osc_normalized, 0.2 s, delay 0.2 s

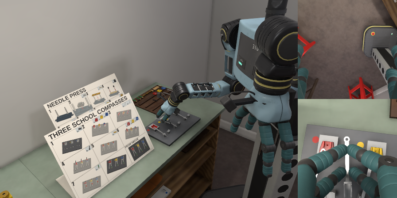R 411 -249 72, 36 -35 -86, -69 -72 1, 0, tips 18 -7 131, 19 6 130, -19 9 131, -19 -9 131. L 352 449 468, 0 0 -100, 0 -100 0, 112, tips 19 66 131, 19 -66 131, -19 -66 131, -19 66 131. Base. Camera 622 794 814, -12 -85 -51, -98 17 -5

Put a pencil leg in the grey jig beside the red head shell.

[0.005, 0.021, -0.024, 0.000, 0.000, 0.000, 1.00, 0.000, 0.000, 0.000, 0.000, 0.000, 0.000, 0.000, 0.000, 0.000, 0.000, 0.000, 0.000, 0.000, 0.000, 0.000, 0.000, 0.000, 0.000, -1.00, 0.000, 0.000, 0.000, 0.000, 0.000, 0.000, 0.000, 0.000, 0.000, 0.000, 0.000, 0.000, 0.000, 0.000, 0.000]
